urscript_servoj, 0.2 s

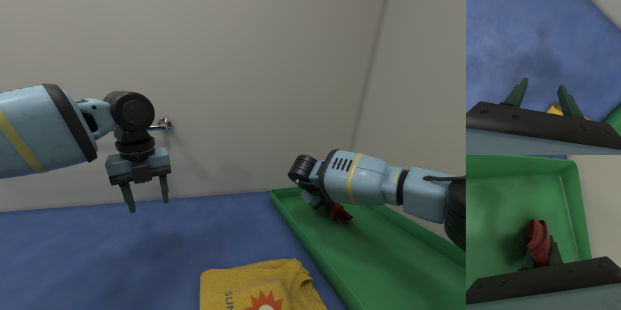R joints 142 30 -115 61 -111 97 31, 695 -423 31, 7 -69 -72, -7 -72 69, 17. L joints 151 22 -94 71 104 -98 -110, 627 134 149, 9 0 -100, 35 -94 3, 60. Torso joints 213. Base. Head -8 18. Camera 266 -13 374, 94 -13 -31, -14 -99 0
servoj([2.4729, 0.5179, -2.0105, 1.0656, -1.9429, 1.6893, 0.5379]) # right
rq_move(217) # right
servoj([2.6328, 0.3779, -1.6358, 1.2408, 1.8199, -1.7068, -1.9161]) # left
rq_move(117) # left
set_torso([0.213])
set_base([0.000, 0.000, 0.0000])
set_head([-0.1398, 0.3146])

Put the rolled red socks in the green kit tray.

servoj([2.4785, 0.5196, -2.0097, 1.0569, -1.9388, 1.6943, 0.5194]) # right
rq_move(159) # right
set_base([0.000, 0.000, -0.0001])
